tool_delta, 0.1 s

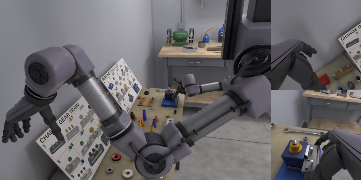R 232 702 1260, -45 88 18, 45 5 89, 47, tips 15 6 124, 24 90 126, 5 45 63, -12 43 56, -28 40 51. L -277 323 422, 0 100 0, 96 0 -28, 96, tips 15 12 123, 26 -105 124, 5 -106 125, -16 -106 122, -40 -102 103. Base. Camera 759, -4 45 89, 100 8 0

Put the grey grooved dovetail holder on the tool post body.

R501501500500500501485t503523498i498476498m500499500r500499500l500499501 L500500500
